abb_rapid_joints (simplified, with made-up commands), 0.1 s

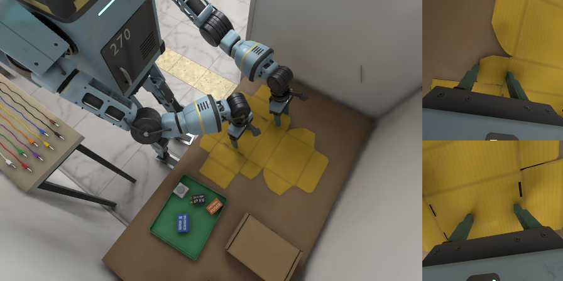R joints 53 -1 -52 61 25 -86 53, 519 -25 16, 17 -3 -98, -14 -99 0, 89. L joints 57 -2 -23 40 16 -67 9, 638 128 24, 33 -10 -94, -14 -99 5, 60. Torso joints 516. Base. Camera 608 -405 876, -21 33 -92, 89 46 -4
T_ROB_R: MoveAbsJ [52.6,-0.9,-52.3,60.8,25.4,-86.1,52.5], v10, fine, tool0;
T_ROB_R: g_MoveTo 89.5;
T_ROB_L: MoveAbsJ [56.9,-2.1,-23.2,40.4,16.1,-67.4,8.7], v10, fine, tool0;
T_ROB_L: g_MoveTo 60.4;
Set_torso [515.5];
Set_base [0.0,0.0,0.0];

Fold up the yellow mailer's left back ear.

T_ROB_R: MoveAbsJ [52.5,-1.4,-52.7,58.7,25.1,-84.3,52.2], v150, fine, tool0;
T_ROB_R: g_MoveTo 90.0;
T_ROB_L: MoveAbsJ [57.5,-2.0,-22.5,41.0,17.5,-68.3,7.7], v150, fine, tool0;
T_ROB_L: g_MoveTo 59.0;
Set_torso [514.5];
Set_base [-0.3,-0.1,0.0];
